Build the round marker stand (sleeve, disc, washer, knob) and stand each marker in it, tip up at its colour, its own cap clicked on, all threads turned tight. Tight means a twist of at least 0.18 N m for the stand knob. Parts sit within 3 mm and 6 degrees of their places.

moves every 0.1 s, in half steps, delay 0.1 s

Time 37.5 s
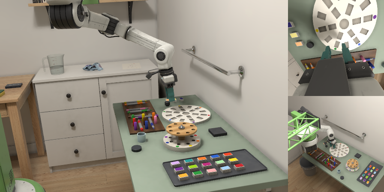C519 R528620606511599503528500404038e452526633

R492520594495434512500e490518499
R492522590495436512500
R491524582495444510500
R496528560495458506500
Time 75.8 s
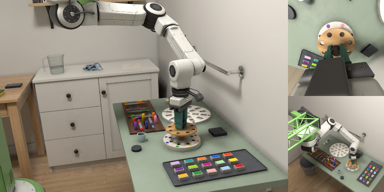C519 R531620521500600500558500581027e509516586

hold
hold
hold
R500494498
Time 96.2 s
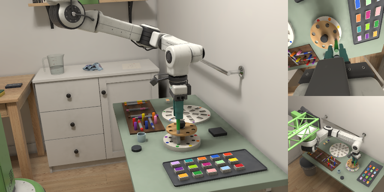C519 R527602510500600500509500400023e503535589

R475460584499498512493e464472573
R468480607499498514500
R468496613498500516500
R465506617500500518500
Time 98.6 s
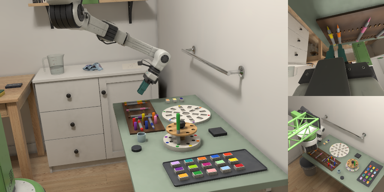C519 R487623643441580490516499401016e453536630

hold
R500500500502500500500
hold
hold
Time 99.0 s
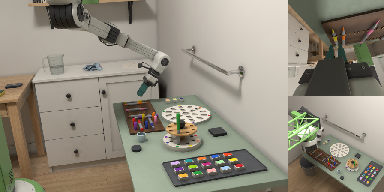C519 R487625644440580490516500401016e454536630

hold
hold
R502518498
R502536496500502500500
R502542496
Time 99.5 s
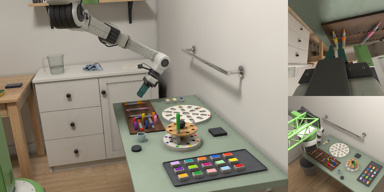C519 R487629644440580491515500401016e455539628

R500536500
R500522500
hold
R500500500500500498484
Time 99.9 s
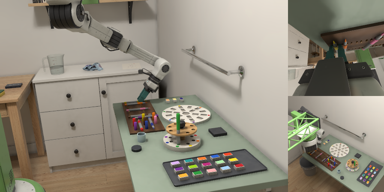C519 R487634644440580491515500401016e457542626

hold
R500500500500500500500
hold
hold
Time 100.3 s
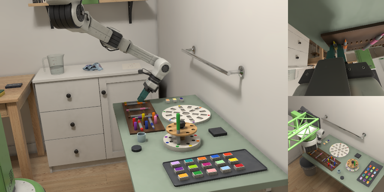C519 R487634644441580491515500401012e457542626

hold
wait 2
R501474494500502498500
R506450483501506494500
R518442460502514484500e458448534
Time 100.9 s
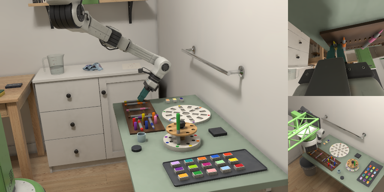C519 R488629642442581493513500401011e454538629

R529448433501524476500e454446531
R536450411499532470500
R541452402498534466500
R543454396494536463500
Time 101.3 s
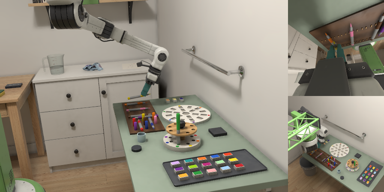C519 R496618625461592504491501400011e445529634

R544454394492538463500e483478508
R546456390490538465500e491486505
R546458388486538464500e496496502
R544462386484538464500e498504500
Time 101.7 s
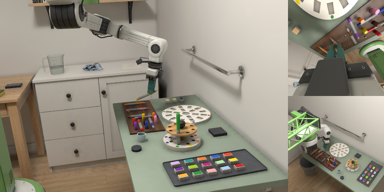C519 R506609602489599504463500407011e442526636

R544460386482538466500e506508497
R545462384479538468500e509518495
R545462384477538467500e513524491
R543464382473538469500e515532488
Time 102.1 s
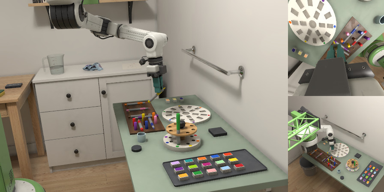C519 R516600577514599490438500421011e445529634

R541464380471538473500e522536484
R541466378471540475500e528540481
R539468378469540474500e531546475
R537470377466538476500e533554469
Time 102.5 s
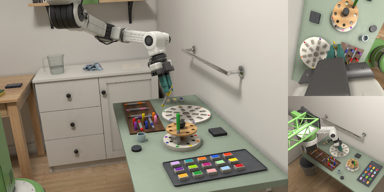C519 R525593550525589463418500443011e451537630

R537474377464538480500e540562460
R538480375462540484500e546568451
R533486377461540486500
R528506388465536488500
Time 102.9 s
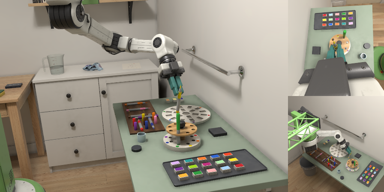C519 R533588524520572434405500470011e461551620

R524526408469530493500
R514542441480518496500
R507548477492506497500e499534470
R500534496498502500500
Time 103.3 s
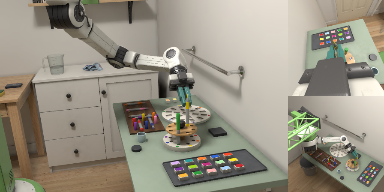C519 R536596510512560421401500485011e465564608

hold
R500502500
hold
R500500500
R498504500
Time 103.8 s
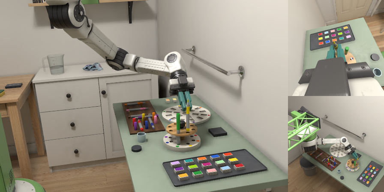C519 R536598510512560421401500485011e465564608

R498510500500500498500
R500526500
R500542500
R500552500
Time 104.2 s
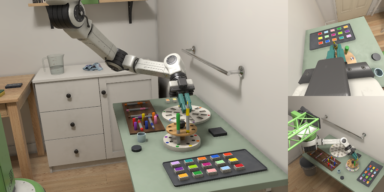C519 R536602510512560421401501485011e463567606

R500554500
R500546500e491516489
R498532500e495508493
R498516500
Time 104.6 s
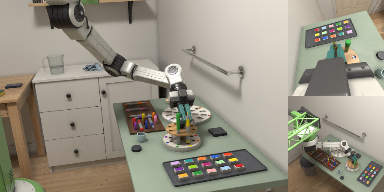C519 R536613510512560421401501485011e461571603

R500506500
hold
hold
R500500500500500500510
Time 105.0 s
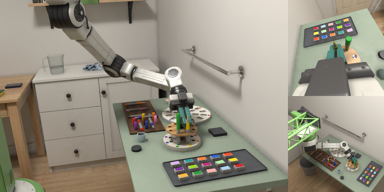C519 R536614510512560421401501485011e461572603

R500500500500500500508
hold
hold
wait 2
R498496500
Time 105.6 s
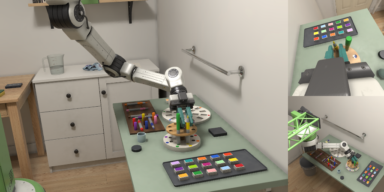C519 R536614510512560421401501485019e461572602

R500474500
R500446500
R493422507504502500500e516458534
R486412519508504501504e521442545
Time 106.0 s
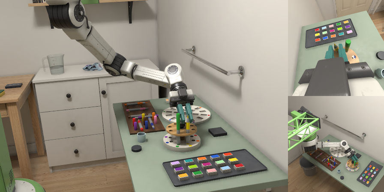C519 R536606510512560421401501485019e463567606

R467440549520512502500e510434553
R443484582532520503500e496430558
R433512599538524502500e484430559
R431526603540526500500e478432552
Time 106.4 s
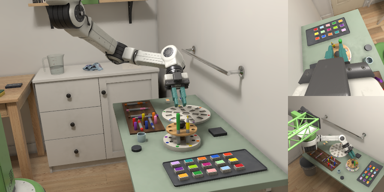C519 R527597523504574432400501496023e462552619

R433534603542526499500e475438546
R435538604542526499500e473442541
R435542604541526496500e472444537
R437544604539526494500e466446535
